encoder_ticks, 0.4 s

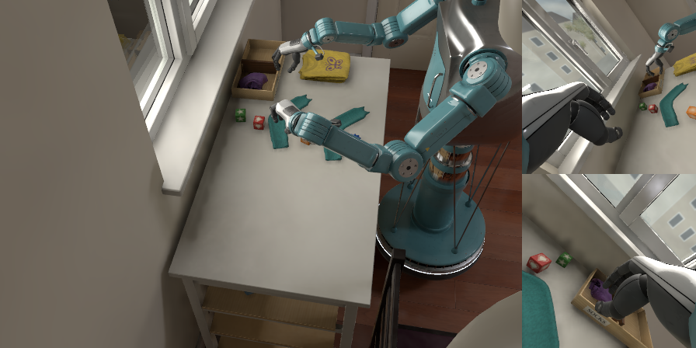R joints 37 15 -25 90 1 -68 32, 627 -197 149, 24 -1 -97, 97 -10 24, 28, tips 16 25 124, 21 68 125, 4 68 125. L joints 54 31 -1 79 76 -87 -41, 595 278 331, 23 -34 -91, -56 72 -41, 27, tips 15 -26 124, 21 -67 125, 4 -68 125. Torso joints 331. Base. Camera 496 1369 1423, 10 -63 -77, -99 -9 -6
2473,2216,1762,3075,2057,1270,2417,28,16,25,124,21,68,125,4,68,125,2661,2395,2032,2951,2910,1063,1577,27,15,-26,124,21,-67,125,4,-68,125,331,0,0,2048

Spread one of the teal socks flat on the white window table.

2382,2188,1677,3138,1919,1173,2597,25,16,26,124,21,68,126,4,67,126,2543,2320,1957,3087,2709,1193,1755,27,15,-26,124,21,-67,125,4,-67,125,331,0,0,2048
